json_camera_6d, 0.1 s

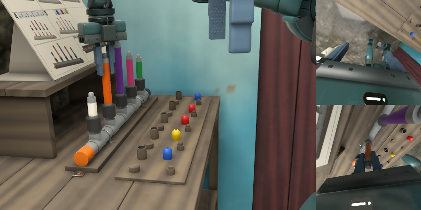R -134 -90 898, 4 96 29, 85 -18 50, 19. L 79 -81 401, 4 96 29, -2 -29 96, 110. Base. Camera 365, -4 -96 -29
{"right": {"position": [-0.134, -0.090, 0.898], "rotation": [-0.527, -0.228, 0.819, 0.849, -0.183, 0.496], "gripper": 0.019}, "left": {"position": [0.079, -0.081, 0.401], "rotation": [-0.999, 0.042, -0.011, -0.022, -0.293, 0.956], "gripper": 0.110}, "base": [0.000, 0.000, 0.000]}

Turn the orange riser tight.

{"right": {"position": [-0.133, -0.090, 0.899], "rotation": [-0.136, -0.283, 0.949, 0.990, -0.073, 0.120], "gripper": 0.000}, "left": {"position": [0.079, -0.081, 0.401], "rotation": [-0.999, 0.042, -0.011, -0.022, -0.293, 0.956], "gripper": 0.110}, "base": [0.000, 0.000, 0.000]}
